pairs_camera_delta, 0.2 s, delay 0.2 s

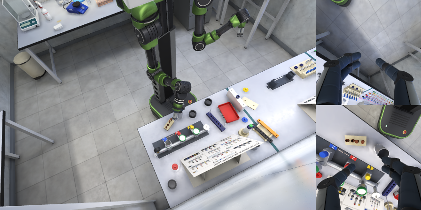R 137 59 1170, 10 48 87, 46 -80 38, 61, tips 0 -40 146, 12 39 147, -12 39 146. L 676 -591 1403, 30 41 86, 30 -90 33, 34, tips 0 26 145, 12 -25 146, -12 -25 146. Base. Camera 1218, -10 -48 -87

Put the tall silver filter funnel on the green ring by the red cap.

R: position x=+20 y=-26 z=+50 rotation rx=-0.4 ry=-3.2 rz=-6.2 grip=+1 thumb thumb_x=+0 thumb_y=+0 thumb_z=+0 index index_x=+0 index_y=+1 index_z=+0 middle middle_x=+0 middle_y=+0 middle_z=+0 | L: position x=+0 y=+0 z=+0 grip=-1 thumb thumb_x=+0 thumb_y=+0 thumb_z=+0 index index_x=+0 index_y=-1 index_z=+0 middle middle_x=+0 middle_y=+0 middle_z=+0 | base forward=+0 left=+0 turn_left=+0.0
